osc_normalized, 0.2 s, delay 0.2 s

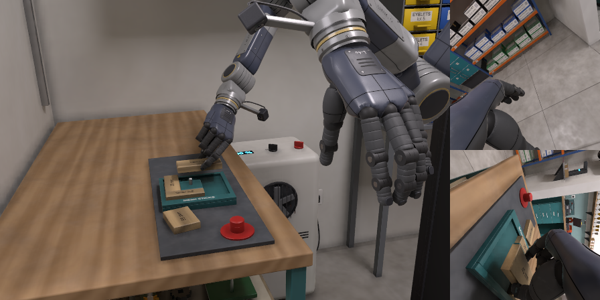R 459 -286 72, 59 -15 -79, 28 96 2, 24, tips 15 20 124, 14 72 125, 7 45 62, -10 43 56, -22 42 51. L 506 246 237, 0 0 -100, -14 -99 0, 96, tips 15 12 123, 21 -106 124, 4 -106 125, -13 -107 122, -28 -104 102. Base. Camera 831 571 421, -42 -85 -33, -89 46 -4

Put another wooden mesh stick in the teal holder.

[-0.006, -0.004, -0.032, -0.014, -0.005, 0.009, 0.82, 0.000, 0.000, 0.000, 0.000, 0.000, 0.000, 0.000, 0.000, 0.000, 0.000, 0.000, 0.000, 0.000, 0.000, 0.000, 0.000, 0.000, 0.000, 0.000, 0.000, 0.000, -1.00, 0.000, 0.000, 0.000, 0.000, 0.000, 0.000, 0.000, 0.000, 0.000, 0.000, 0.000, 0.000, 0.000, 0.000, 0.000, 0.000, 0.000, 0.000]
